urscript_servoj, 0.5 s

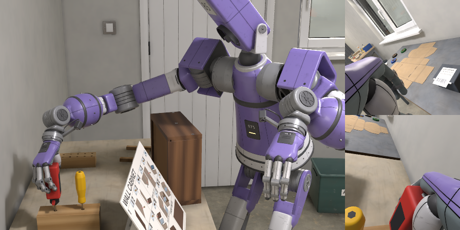R joints 72 56 -42 68 90 -57 -16, 596 -362 158, -3 27 -96, 96 27 4, 31, tips -6 22 120, 24 63 124, 6 73 126, -14 67 122. L joints 61 65 -20 125 40 -87 51, 517 332 323, 25 7 -97, -93 -26 -26, 34, tips 15 -22 124, 21 -71 125, 4 -72 126, -13 -72 121. Torso joints 447. Base. Camera 1379 771 791, -73 -62 -29, -64 77 -1
servoj([1.2623, 0.9729, -0.7318, 1.1841, 1.5725, -0.9963, -0.2710]) # right
rq_move(172) # right
set_thumb([-0.006, 0.022, 0.120]) # right
set_index([0.024, 0.063, 0.124]) # right
set_middle([0.006, 0.073, 0.126]) # right
set_ring([-0.014, 0.067, 0.122]) # right
servoj([1.0725, 1.1357, -0.3548, 2.1801, 0.7043, -1.5121, 0.8976]) # left
rq_move(164) # left
set_thumb([0.015, -0.022, 0.124]) # left
set_index([0.021, -0.071, 0.125]) # left
set_middle([0.004, -0.072, 0.126]) # left
set_ring([-0.013, -0.072, 0.121]) # left
set_torso([0.447])
set_base([0.000, 0.000, 0.0000])

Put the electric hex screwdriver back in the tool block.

servoj([1.2683, 0.9737, -0.7347, 1.1882, 1.5625, -1.0039, -0.2620]) # right
rq_move(211) # right
set_thumb([0.008, 0.069, 0.101]) # right
set_index([0.020, 0.041, 0.114]) # right
set_middle([0.005, 0.054, 0.119]) # right
set_ring([-0.012, 0.059, 0.119]) # right
rq_move(163) # left
set_base([0.000, 0.000, 0.0001])
